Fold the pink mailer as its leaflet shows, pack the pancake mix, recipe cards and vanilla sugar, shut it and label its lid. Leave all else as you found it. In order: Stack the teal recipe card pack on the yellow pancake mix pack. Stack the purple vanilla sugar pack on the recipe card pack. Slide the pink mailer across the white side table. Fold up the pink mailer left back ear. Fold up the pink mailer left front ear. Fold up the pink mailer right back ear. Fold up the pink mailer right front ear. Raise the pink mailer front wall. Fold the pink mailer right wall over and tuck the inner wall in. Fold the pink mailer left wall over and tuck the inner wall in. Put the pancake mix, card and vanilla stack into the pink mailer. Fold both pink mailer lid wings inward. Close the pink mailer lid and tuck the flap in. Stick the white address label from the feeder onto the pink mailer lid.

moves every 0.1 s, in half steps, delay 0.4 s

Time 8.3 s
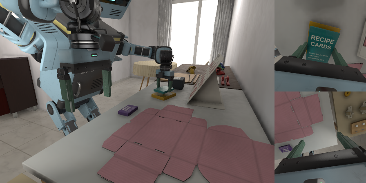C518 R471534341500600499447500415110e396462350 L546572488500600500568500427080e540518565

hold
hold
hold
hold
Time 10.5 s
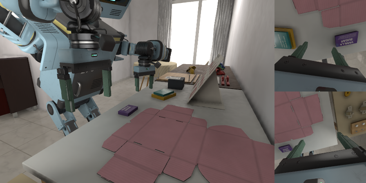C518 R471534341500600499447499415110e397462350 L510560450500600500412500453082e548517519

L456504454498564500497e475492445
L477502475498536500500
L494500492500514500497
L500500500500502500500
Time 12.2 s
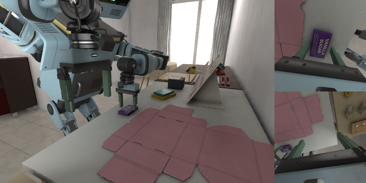C518 R471534341500600499447500415110e397462350 L490578430500600500413500550070e537526491

L500500500
L500500500500500500497
L500500500
L500500500500500500497
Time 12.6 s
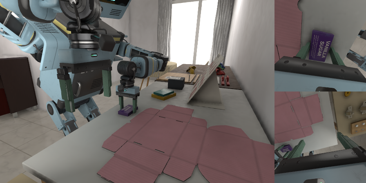C518 R471534341500600499447500415110e397462350 L490581430500600500414500550066e537527491

hold
L500500500500500500497
hold
L500500500500500500497
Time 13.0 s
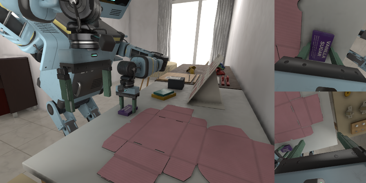C518 R471534341500600499447500415110e397462350 L490582430500600500414500551061e537527491

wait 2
L500478500
L502456502
L517444515500502500500e519464515
L536446536500504500500
L559460561500508500500
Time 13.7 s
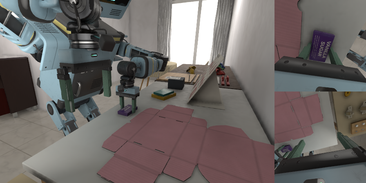C518 R471534341500600499447500415110e397462350 L490581430500600500414500551057e537527491

L578480580500512502500
L587490590500514502500
L589490591500514500500
L587490590500514500500e517476627
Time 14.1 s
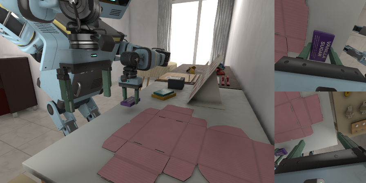C518 R471534341500600499447500415110e396462350 L495570435501600499415501553057e540521495

L587490590502512500500
L587490590502512500500
L587490590500512500500
L587490590500514500500
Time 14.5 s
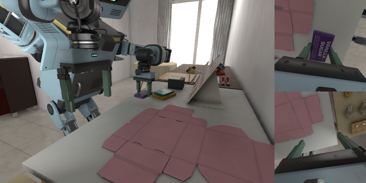C518 R471534341500600499447500415110e396462350 L513567454500600499421500561057e548518520

L585490586502514500500
L570492570502510500500
L553494553500508500500
L530496528e488488531
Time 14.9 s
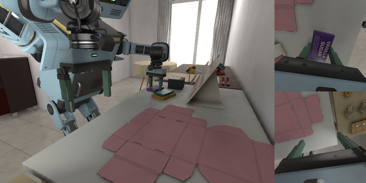C518 R471534341500600499447500415110e396462350 L532565474500600499427500568057e547514547

L511498509
hold
hold
hold
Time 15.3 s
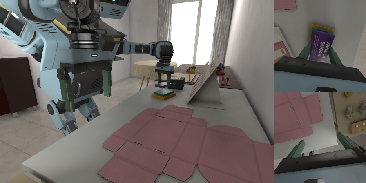C518 R471534341500600499447500415110e396462350 L546564488499600499432500573057e542511564

L500512500
L500526500
L500532502
L500530502
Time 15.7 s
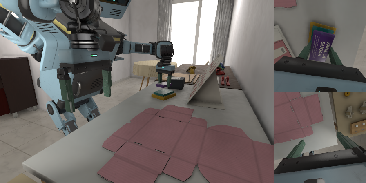C518 R471534341500600499447500415110e397462350 L546563488500600500432500573057e541510565

L502526500
L500520500
L500512500
L500508500500500498513
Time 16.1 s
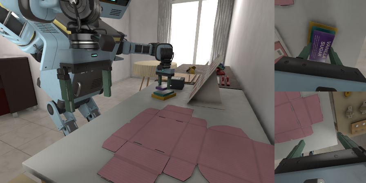C518 R471534341500600499447500415110e397462350 L546569488500600500432500573057e541512565

hold
hold
hold
hold
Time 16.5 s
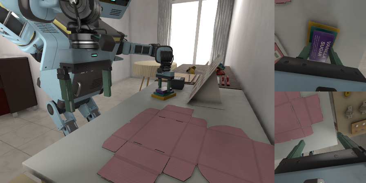C518 R471534341500600499447500415110e397462350 L546572488500600500432500573057e541513565

hold
L500482500
L500464500500498500500
L496452496500486500500
L490448493500472500500
L483450489500458500500
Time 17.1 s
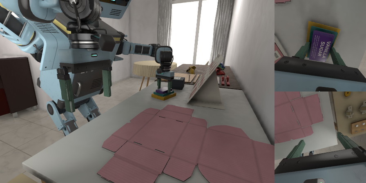C518 R471534341500600499447500415110e397462350 L546573488500600500432501573070e541514565

L483456489500450500500e507480488
L483466491502454500500
L488474493500464500500
L494486494500480502500
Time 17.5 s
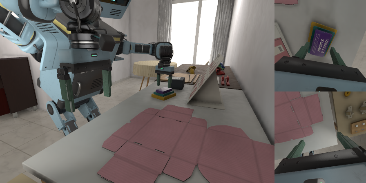C518 R471534341500600499447500415110e397462350 L545564488500600500425501566070e541511565

L498496498
hold
hold
B499499500
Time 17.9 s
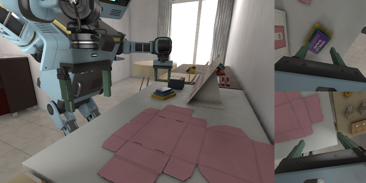C518 R471534341500600499447500415110e396462350 L542556485501600500408501538070e543508562

B496495501
B491489503
B486482505
R496500498 L496498498500500498500 B482476506
B479472507
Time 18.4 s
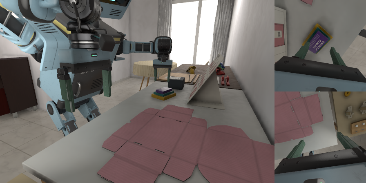C518 R471534341500600499447500415110e396462350 L541555485500600500407500536070e543508562

B476469509
B474466510
B472465510
B472464509
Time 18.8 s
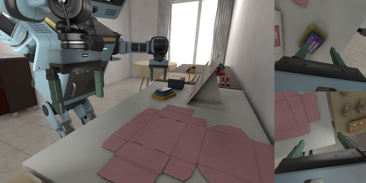C518 R465534339500600499448499414110e390462346 L533555484500600500406500535070e533508561

B472464509
B474466509
B476469509
B479472508
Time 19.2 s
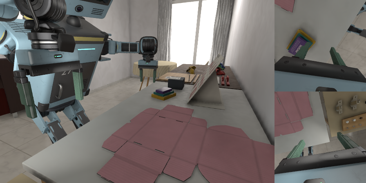C518 R452534334500600499451500413110e377462339 L516555481500600500405500532070e515508558

B482476506
B485481505
B490487504
L502500502 B495493502
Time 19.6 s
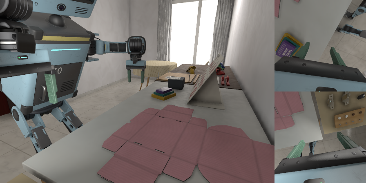C518 R438534328501600499453500412110e364462332 L499555477500600500404500529070e495508554

hold
hold
hold
hold
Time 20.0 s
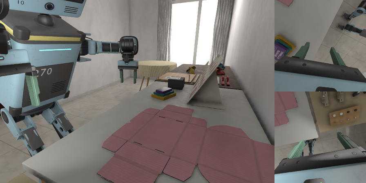C518 R431534324501600499455500411110e356462327 L489555474501600500404501528070e484508551

hold
hold
hold
R505508490493518482500 L515504489500490496484
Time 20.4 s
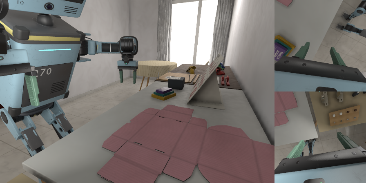C518 R431534324500600499455500411110e356462327 L489555474500600500404500528070e483508551

R509516477484534465500 L535508476500476494468
R511520473484540457500 L552510461498464492500
R513516473486538455500 L562514455497456490472
R515512475489536452500 L567516450497450490500
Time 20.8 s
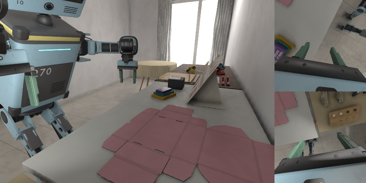C518 R431534324502600499453500411110e356462327 L489555474501600500404501527070e483508551

R515510479493532450497 L567518448496446492484
R515508483497528450500 L565518446494442494500e517506445
R517504489501524448495e441586483 L561518447494440498492e517504441
R522502493505520446500e441608485 L557520447494442502500
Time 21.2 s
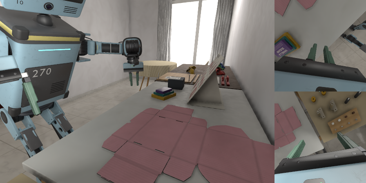C518 R433538319527595485433507426110e344466325 L499557467506600499400506504024e487509544

R522500493509518445500 L553524447494442504500
R522496497511514441500 L547528451494444506500
R520492503513512437500 L544532456496448506500
R519488511515506437500e456656530 L540540462498452506500
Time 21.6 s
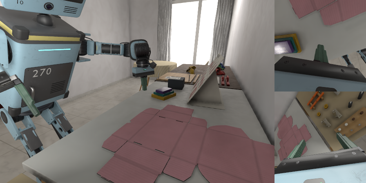C518 R437539315559576474427537442105e331479322 L514561454509600499410507457000e491511531

R521486517515502435497 L536540466500456506500
R534486530513496437500 L527534475502464506500
R553486547509488441500 L519526481502474504500
R578494566502478458500
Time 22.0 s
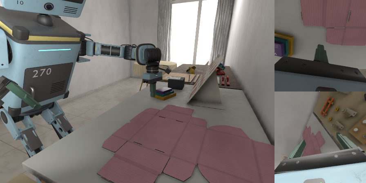C518 R442538316584547473446571454105e320509322 L524568444504600499434501425000e493515518

R596506577495472474500 L504504498500496500500
R602514577487472491500
R598524573484474505497
R594532567483476515497
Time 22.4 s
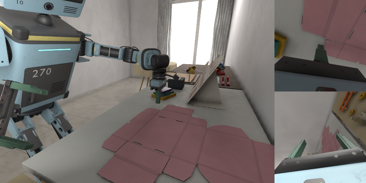C518 R450535323598509481484590459102e319542333 L530575439500600500454500411000e492518507

R591538563479478521500
R591548561476480529500e607464474
R591556559472480540500e615460484
R589566555469484550500e626456495
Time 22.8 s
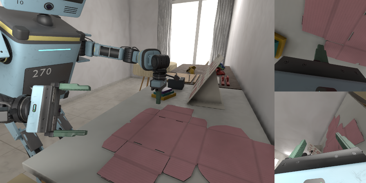C518 R472539340600503501498586450099e339551332 L530575439500600500454500411000e492518506

R583572552465488556500
R574576544463492562500
R564574537461496564500
R552566527461502564500
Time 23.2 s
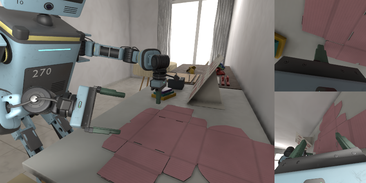C518 R492548354596527513488574434099e362545327 L530574439500600500454500411000e492518506

R539558520461508564500
R529548514463510560500
R521538509467512554500
R510522503480510533500
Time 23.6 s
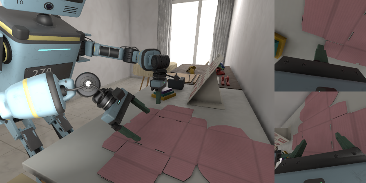C518 R508564363573568503465542416099e392536333 L530575439500600500454500411000e492518506

R502506502493504512500
R498502496
hold
hold
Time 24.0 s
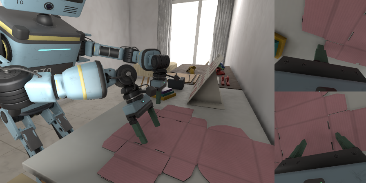C518 R514574366540589479449502414099e417527352 L530575439500600500454500411000e492518506

hold
hold
R502510500e502498500
R502520502500502500500
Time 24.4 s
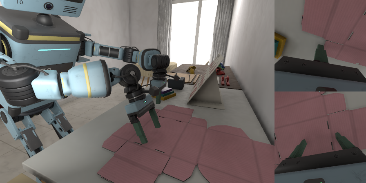C518 R514574366537590478449500414099e420526355 L530575439500600500454500411000e492518506

R504528502
R504528502
R500528500
R496526500
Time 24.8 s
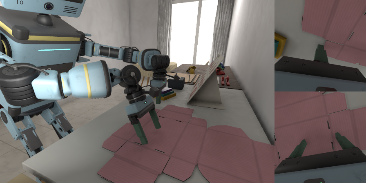C518 R514576366538590478449500414099e420526355 L530575439500600500454500411000e492518506

R482526507
R465526516
R443526527502498504500
R428526534502496506500e464520462
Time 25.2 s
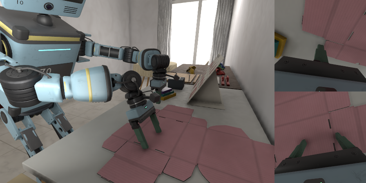C518 R515579366538589477448500415099e420528357 L530574439500600500454500411000e492518506

R422526538504496506500e462518464
R420526538e464520470
R420526540504498508500e465522474
R420526538504496508500e467522476
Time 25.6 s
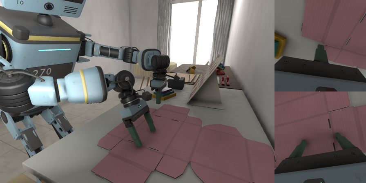C518 R508579370540588476449500414099e416530352 L530575439500600500454500411000e492518506

R420526538e469522480
R420526538504496508500e471520484
R420526540e471520486
R422526538504496506500e473520489
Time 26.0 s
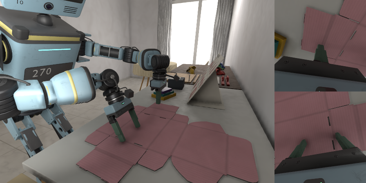C518 R494579377541588477451500413099e409532345 L530575439500600500454500411000e492518506

R434526532e477518491
R447526525504498508500
R467526516
R484526507
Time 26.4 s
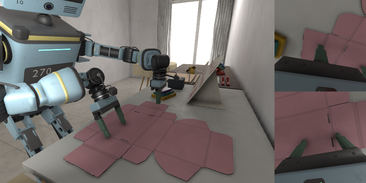C518 R479579384541588478453500412099e404535341 L530575439500600500454500411000e492518506

hold
hold
R492524502
hold
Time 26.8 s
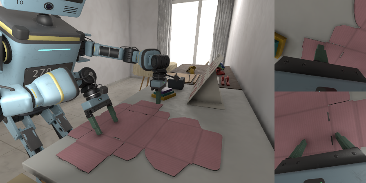C518 R472579388542588478454500411099e401536340 L530575439500600500454500411000e492518506

hold
R476524509502496506500
R461524514502492506500
R451524519502488506500
R453526517504488506500 L500504498
L500516496500502500500
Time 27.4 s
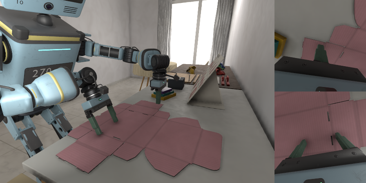C518 R472580388541589479454500411099e401536340 L530575439500600500454500411000e492518506

R486526505504498508500 L502530494
L502536494500502500500
L502532496
L502520496500502500500
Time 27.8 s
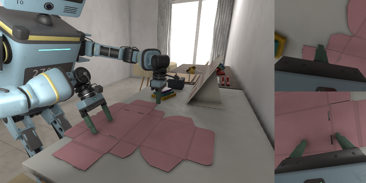C518 R466579390543588481460500408099e398537338 L530575439500600500454500411000e492518506

L502510498
hold
R492524502
hold
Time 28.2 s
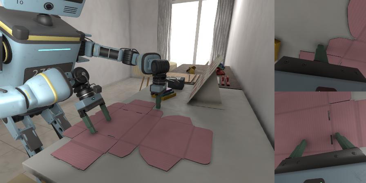C518 R465580391543588482461500408099e398537337 L530581438500600500453500412000e491521505

hold
L497504482
L494502468500502500500
L494502470e499494478
L497500486
L498494492
L497488490
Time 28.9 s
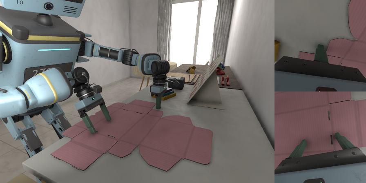C518 R465580391543589482461500408099e398537337 L530582438500600500452500412000e491522503

L495478488
L493470486
L491462482
L487458475
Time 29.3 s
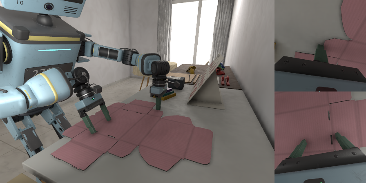C518 R465580391543589482461500408099e398537337 L529581434500600501452501412000e491521501

L478454461
L471458447
L462472432
R494524502 L458492424
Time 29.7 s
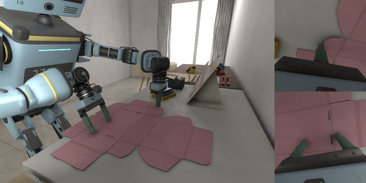C518 R465580391542589482460500408099e398537337 L529575433500600501452501412000e492518500

L462510428e483498445
L465524436
L471540447
L478552459
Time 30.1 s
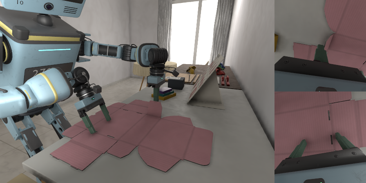C518 R465580391542589482460500408099e398537337 L523566423500600501452501412000e491514493

L489554475
L495546486
L500528496
L500512498
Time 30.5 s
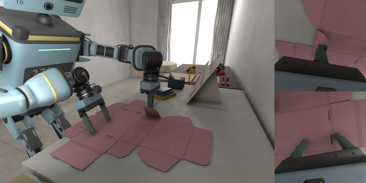C518 R465580391542589482460500408099e398537338 L516571410500600500452500413000e487516481

hold
L500510500500500500500
hold
hold
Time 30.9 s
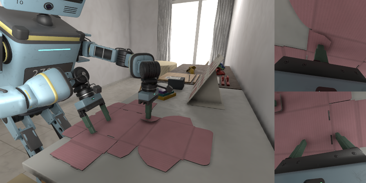C518 R465580391542589482460500408099e398537338 L514579406500600500452500412000e484520477

L496488506
L487470515500502500500
L466464538500502500500e527482559
L445468559e530490582
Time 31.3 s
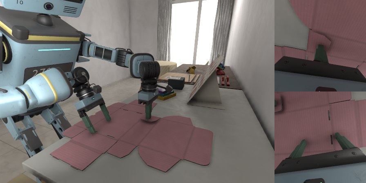C518 R465580391542589482460500408099e398537337 L514579406500600500452500412000e485520478

L442484583e527500599
L449500599
L456508611
L458510612
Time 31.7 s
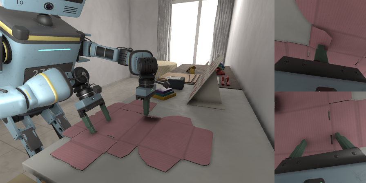C518 R465580391542589482460500408099e398537338 L510574410501600499451500413000e488518484

L460512614
L460512612
L460514608
L463516600
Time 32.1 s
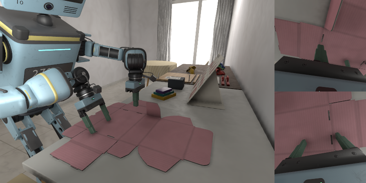C518 R465580391542589482460500408099e398537337 L499573430501600499451500413000e492519507

L475528565e481500563
L487538525
L491530490
L489512477
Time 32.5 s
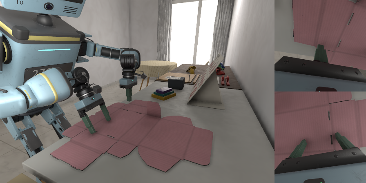C518 R465580391542589482460500408099e398537337 L490575453501600499451500413000e489521531

L491500478
L495498488
L500494494
L498488494
